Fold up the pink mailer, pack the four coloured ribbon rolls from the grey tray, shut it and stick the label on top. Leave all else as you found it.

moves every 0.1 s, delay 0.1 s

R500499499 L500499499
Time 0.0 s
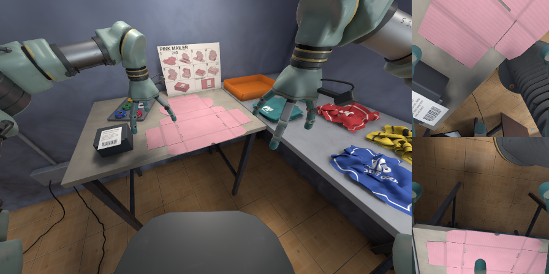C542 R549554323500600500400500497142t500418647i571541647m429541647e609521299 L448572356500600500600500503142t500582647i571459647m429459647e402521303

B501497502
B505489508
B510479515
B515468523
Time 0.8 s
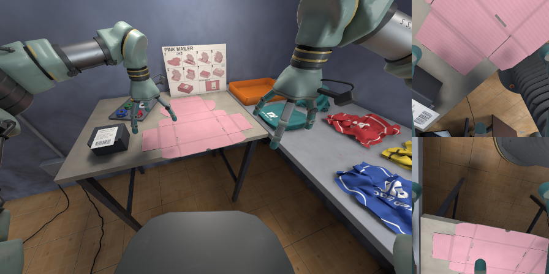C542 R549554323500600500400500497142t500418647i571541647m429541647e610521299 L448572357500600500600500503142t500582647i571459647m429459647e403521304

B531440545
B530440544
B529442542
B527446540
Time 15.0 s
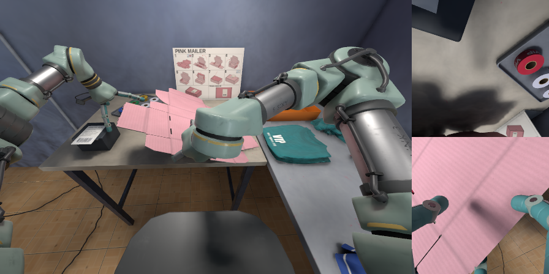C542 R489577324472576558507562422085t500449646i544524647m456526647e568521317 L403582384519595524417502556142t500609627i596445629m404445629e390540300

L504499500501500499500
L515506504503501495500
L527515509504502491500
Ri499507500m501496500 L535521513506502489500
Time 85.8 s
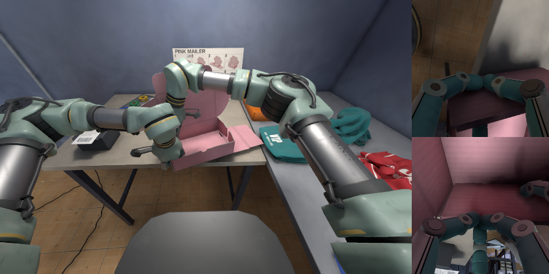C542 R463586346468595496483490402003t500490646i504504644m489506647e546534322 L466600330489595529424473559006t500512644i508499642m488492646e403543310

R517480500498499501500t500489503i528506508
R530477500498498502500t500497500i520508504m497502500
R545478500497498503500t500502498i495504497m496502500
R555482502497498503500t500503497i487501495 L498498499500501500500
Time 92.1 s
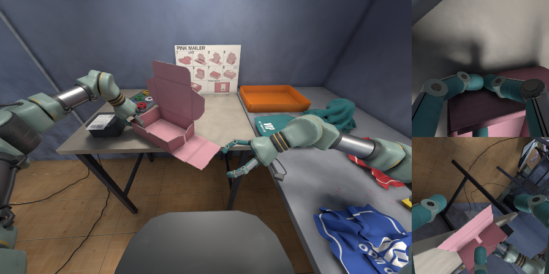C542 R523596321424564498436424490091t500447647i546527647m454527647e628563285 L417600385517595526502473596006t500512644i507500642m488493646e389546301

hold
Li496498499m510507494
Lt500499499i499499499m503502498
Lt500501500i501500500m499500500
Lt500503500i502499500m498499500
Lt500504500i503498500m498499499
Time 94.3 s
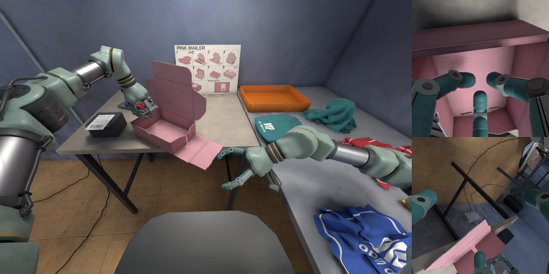C542 R519602315423564499436424491115t500435647i557533647m443532647e627567285 L437588382525597503509495599021t500519646i516491645m484491645e408539311

R492507490t500492499i507504499m493504499 L515538494
R493508490t500497499i503501499m497502499 L509531495t500501500
R493508490500501500500t500492500i507504500m493504500 L504522497500500500500
R494508491t500498500i502501500m498501500 L502517498
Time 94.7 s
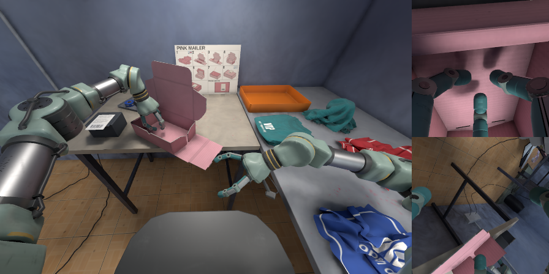C542 R516605311423564500436424491128t500428646i562536647m438536647e626569285 L442602381523597501509497600028t500522647i519489646m481489646e408545312

R493507490t500493500i507504500m493504500 L501511498
R494508491t500498500i502501500m498501500 Li504498503
R493508492t500492498i507504498m493504498 L501508499i506497504
R494508492500501500500 Li507496505
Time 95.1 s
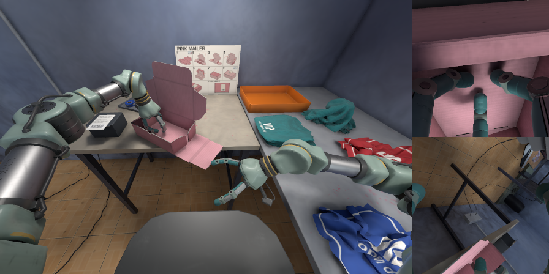C542 R514608309423564501436424492142t500421646i569540647m431540647e626571287 L442604381523597501509496600025t500523646i515491643m481489646e408546313

R495505494t500495499 Li508496505
Li509495506
Li510495506
Li511494507
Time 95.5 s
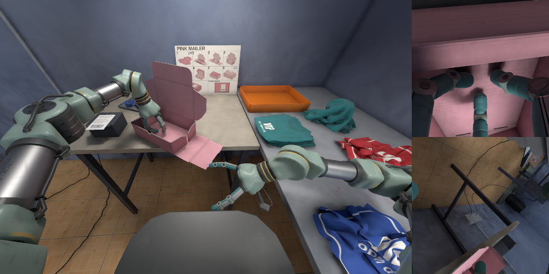C542 R513611307423564501436424492142t500415645i573542645m427542645e625573287 L442604381523597501509497600025t500522646i515491643m481489646e409546313

Li512494507
Li513493507
Li514493507
R500499501 Li515493507
R500500501 Li516492508
Li516492508
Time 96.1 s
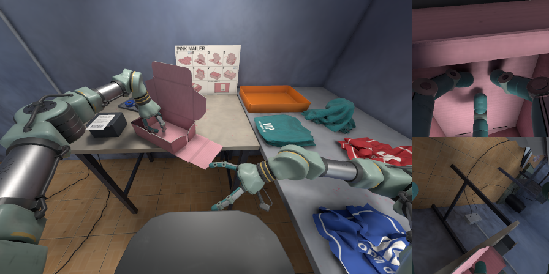C542 R513611307423564501436424492142t500415645i573542645m427542645e625573287 L442603381523597501509497600026t500522646i516491644m481489646e409546313

R499500501 Li517491508
Li518491507
hold
Li519490507
R501506501500499500500 Li520490507
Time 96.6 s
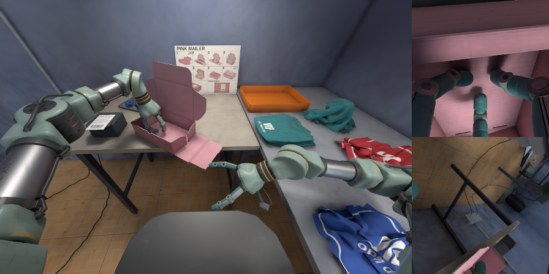C542 R512611308423564501436424492142t500415645i573542645m427542645e625573287 L442603382523597501509497600026t500522646i516491646m481489646e409546313

R504520504500497500500 Li520489507
R505530508500496500500 Li521489507
R503531511500496500500e496510501
R494520513500497500500 Li522488506
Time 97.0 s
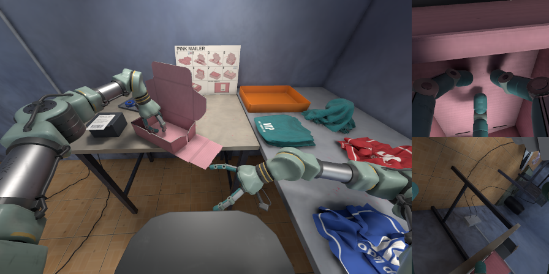C542 R514618309423564498436423490142t500415645i573542645m427542645e624577286 L442603382523597501509497600026t500522646i517490646m481489646e409546313

R482505516
R478487514t500502501i499500501m501500501 Li523488506
R484471509499500499500 Li522487506
R492461506t500504502i499500500 Li523487507
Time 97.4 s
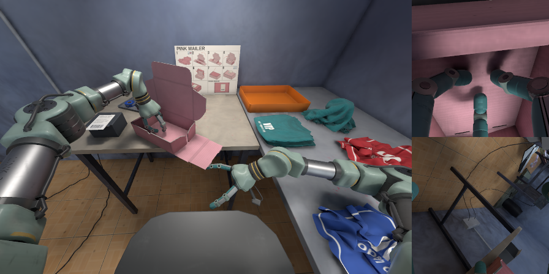C542 R509619315423564497437423489142t500416646i573542645m427542645e619577293 L443603382523597501509497600027t500522646i518490646m481489646e409546313

R495458506501500499500t500507502i495497502m506497502
R493459511505500499500t500511503i489494504m511494504
R490461516509499498500t500516503i482489506m517490505e489476517 Li524487507
R486464520511499497500t500512502i486492505e486474520
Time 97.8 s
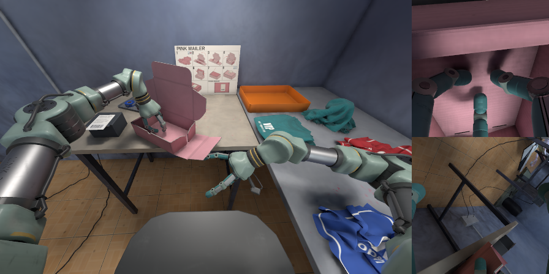C542 R506605318424565499436425487133t500426649i565538648m436537649e617569297 L443603382523597501509496600027t500522646i518490646m481489646e409546313

R483467522512499497500t500510501i488493504m511494503
R480471524513499497500t500504500i495497501m504499501 Li524486506
R476475526514499497500t500505499i494496500m505498500
R474478527513499497500t500502498i497498498m501500498
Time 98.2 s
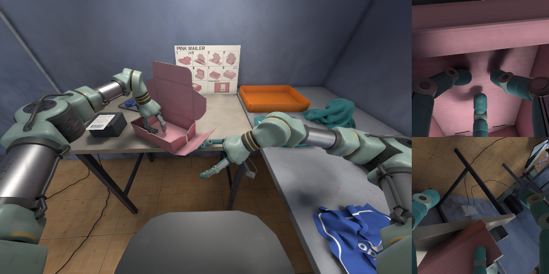C542 R501593326427568508433430474104t500438650i552530652m450529653e610560305 L443603382523597501509496600028t500522646i519490646m481489646e409546313

R472480527513499497500t500506499i494496498m505497498
R470485526513499497500t500505498i496498497m502499497 Li524485506
R468492526512499496500t500508499i492495497m506496497
R466497526511499496500t500507498i494496497m504497497
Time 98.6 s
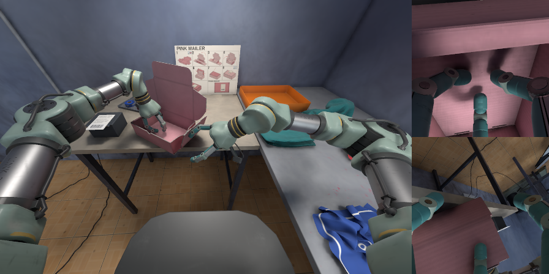C542 R492587335429568517431437463090t500444648i546526650m457525650e601556311 L443603382523597501509496599028t500522646i519490646m481489646e409546313

R466500527511499496500t500491499i511506498m485508497 Li525485506
R468501525511499496500t500492499i510506498m484509497e466491516
R472501522509499495500m484509497
R478501517507499493500t500504500i499500499m493504498
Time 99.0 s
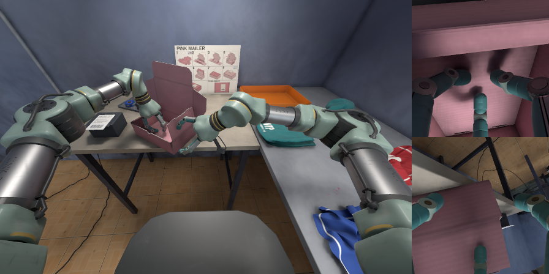C542 R479586346432569526429448453100t500441647i550528647m451528646e586552319 L443602382523597501509496599028t500522646i519489646m481489646e409545313

R483502513505499491500t500504500m496502499
R487504510503499490500t500507500i495497500m505497501
R488503510502499489500t500504500m506496501
R490504509501499488500t500502500i496497500m507496501 Li525484506
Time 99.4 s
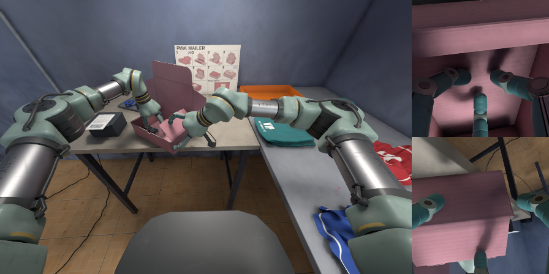C542 R473587351439574530425459449095t500447647i547527646m449529646e576546321 L443602382523597501509496599028t500522646i519490646m481489646e409545313

R491503507500499484500i495497500m506497501
R493504505498500481500t500507500m505497501
R494503503496500479500i495498500m505497500 Li526484506
R495505502495501478500i495498500m504497500
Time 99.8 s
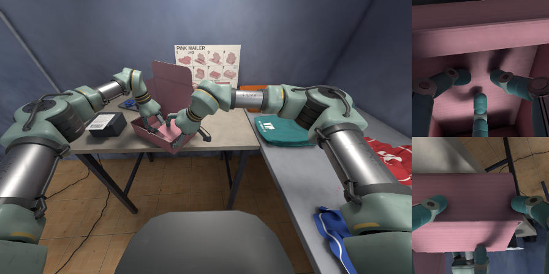C542 R471589354455584529418474448083t500451647i542524646m456525646e564537323 L443602382523597501509496599028t500522646i519489646m481489646e409545313

R496506500496502478500t500505500i496498500m504497500
R496508499497502478500t500505500i496498500m510494500
R496509498497502478500t500505500i496498500
R497510497497503479500t500505500i491495500m511494500
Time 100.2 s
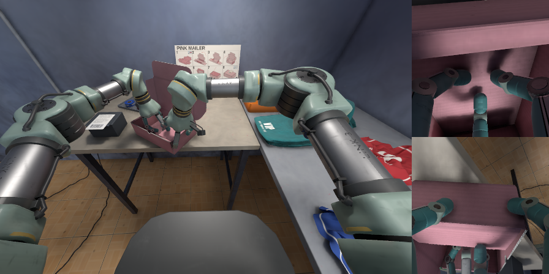C542 R470591354481595525413495451073t500457647i538522647m460523647e547528321 L443602382523597501509496599028t500522646i519489646m481489646e409545313

R497510496498503480500t500505500i496498500m499501500
R498510495499503483500t500511500i491495500
R498510495500502486500t500504499i495498499m507497499 Li527484506
R499509495501502489500t500502498i495498498m511495498
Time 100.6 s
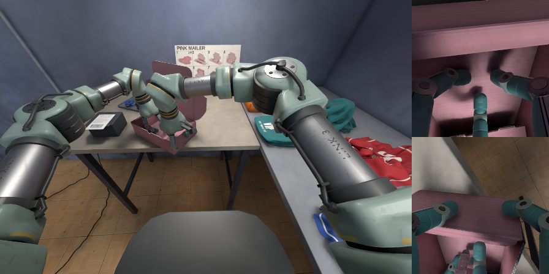C542 R470595352505597523413515454061t500465647i531517647m460522647e532526318 L443602382523597501510496599028t500522646i518489646m481489646e409545313

R499509495502501491500t500500499
R500507495502501494500t500504499i495498499m511496498
R501505495t500504500m509497499
R502503496t500504500
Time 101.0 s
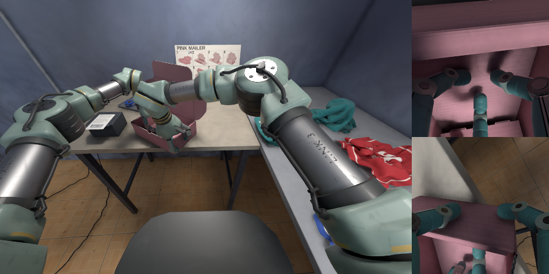C542 R470598351515596526414525456050t500467645i526515645m468516645e527526316 L443602381523597501510496599028t500522646i518489646m481489646e409545313

R502503497501500499500t500503500i497498500m508498499
Rt500503500i497498500m508498499 Li528483506
Rt500503500i497498500m508498499
R501500499t500503500i497498500m507498499
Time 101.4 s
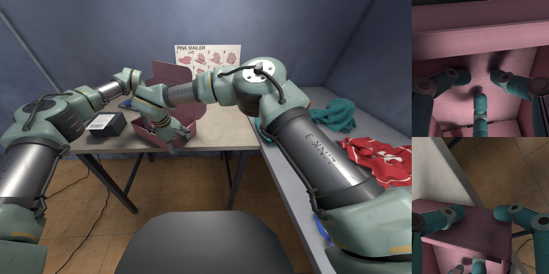C542 R470599350516595527414527456041t500471645i522513645m472514645e526526316 L443602381523597501510496599028t500522646i518489646m481489646e409545313

Rt500503500m507498499
Rt500504499i496498499m509497498
Rt500505499i495497498m510496498
Rt500505499i494497498m511496497 Li529483506
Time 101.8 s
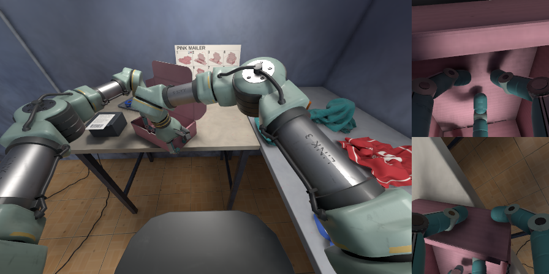C542 R470599350516595527414527456034t500476645i520511645m475512645e526526316 L443602381523597501510496599028t500522646i518489646m481489646e409545313

Rt500505499i493496498m511495497
Rt500506498i492496497m513495496
Rt500506498i492496497m514494495
Rt500507498i491497497m515493495
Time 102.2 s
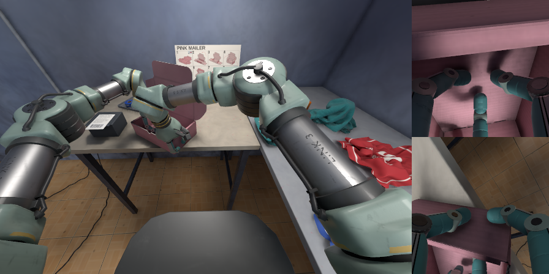C542 R470599350516595527414527456028t500479644i517508644m477512646e526526316 L443602381523597501510496599028t500522646i519489646m481489646e409545313

Rt500507497i491497496m516493493
Rt500507497i491497496m517492493 L500507497498500499500t500496500i510494505m503502500
Rt500508496i490497495m518491492 L507489494495499498500t500496498i498501500m505503498
Rt500509496i490497495m518491492 L517469491492498496500t500488495i486508494m515509493
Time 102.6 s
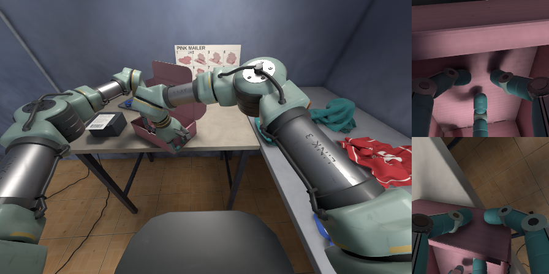C542 R470599350516595527414527456024t500480644i515505643m477512646e527526316 L443602381523597500509497600025t500520646i518490646m482490646e410545313

Ri489497495m519490491 L527452488492498495500t500480490i473515483m524514484
Rt500510495i488497494m520490490 L533448485493498496500t500482491i474515483m522513485
Rt500511495i488497494m521489490 L539457481494499498500t500507505i506496506m493495507
Ri487497493m522488489 L545468477496499499500t500506505i506496506m493495507
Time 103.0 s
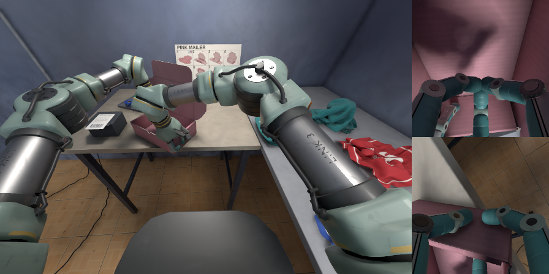C542 R471599349516595527414527456022t500481644i513503642m478512645e527525315 L453587376528596491507507600000t500509641i506498640m495498640e417535314

Rt500511495i487497493m523488488 L551478474497500499500t500504504m495496506
Rt500512494i486497492m523487487 L553485472t500499502i501499502m499499502
Ri486496492m524486487 L549495474499500500500t500494497i491504495m509505495
Rt500513493i485496491m525486486 L541503478t500498500i499500500m501501500
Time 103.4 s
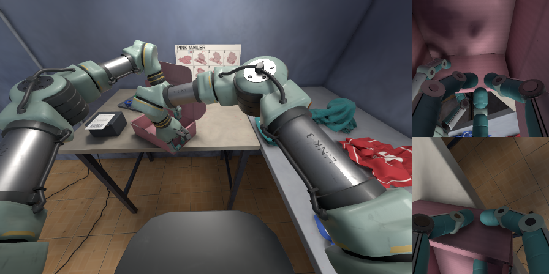C542 R470599349516595527414527456021t500482644i512502641m478513645e527525315 L472579367529595488507510599009t500513646i511494646m489494646e419532314

Rm526485485 L525505487t500492497i491505495m510506495
Rt500514492i485497491m527484484 L511503494t500503501i503498502m497498502
Lt500495497i493504496m507504496
Rt500515492i484497490m528483483 Lt500502501i503498502m497498502
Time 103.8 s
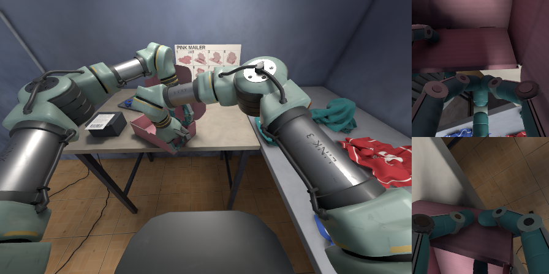C542 R470599349516595527414526456019t500483643i510500640m479513645e527525315 L480581363529595488507510599002t500510645i507496645m493496645e420534315

Rt500516492i483496490m529483482 Lt500502502
Rt500516491i483496489m530482481
hold
R502499498t500515491i484497489m529482480 L501499498
